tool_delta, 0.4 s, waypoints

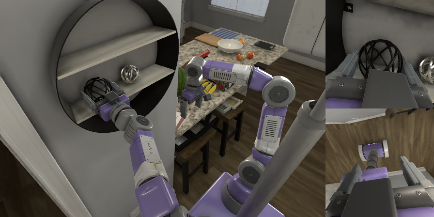R 124 631 690, 0 100 0, 72 0 69, 94. L -230 410 555, -68 -14 71, 72 0 69, 89. Camera 2006, -1 67 74, 100 1 0

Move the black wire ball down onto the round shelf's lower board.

R500500500 L499500500500500500505
